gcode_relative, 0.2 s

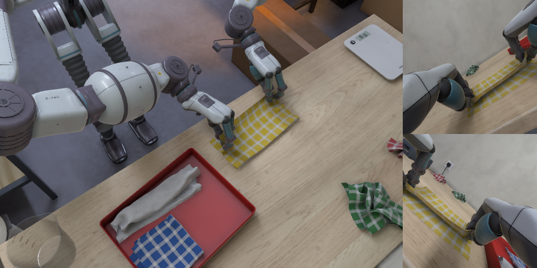R 700 118 885, 50 1 -87, 83 28 48, 0, tips 15 53 152, 30 59 154, 5 66 156. L 654 331 886, 50 0 -87, -87 0 -50, 0, tips 15 -50 153, 30 -59 154, 5 -65 154. Base. Camera 1067 -233 1790, -41 29 -87, 58 81 0

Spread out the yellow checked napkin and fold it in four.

T1 G91 G1 X-3.1 Y-0.6 Z0.8
T2 G91 G1 X-2.6 Y-0.8 Z-0.4
